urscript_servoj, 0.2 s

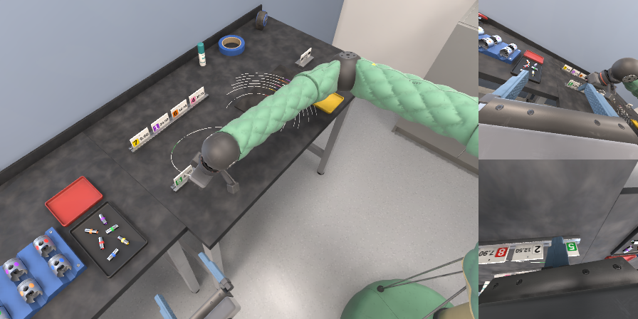R joints 73 46 -73 103 55 -90 75, 861 -253 57, 38 -15 -91, 36 93 0, 0. L joints 48 43 -53 118 23 -28 -123, 817 49 161, 74 -67 -7, -63 -72 29, 110. Torso joints 560. Camera 675 193 826, 9 -56 -82, -99 -14 -1
servoj([1.2710, 0.8036, -1.2760, 1.8040, 0.9678, -1.5780, 1.3042]) # right
rq_move(255) # right
servoj([0.8308, 0.7580, -0.9210, 2.0584, 0.4030, -0.4841, -2.1496]) # left
rq_move(0) # left
set_torso([0.560])

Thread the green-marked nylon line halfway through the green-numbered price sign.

servoj([1.2503, 0.8686, -1.2806, 1.9073, 0.9315, -1.4994, 1.2040]) # right
servoj([0.8311, 0.7575, -0.9214, 2.0574, 0.4030, -0.4842, -2.1496]) # left
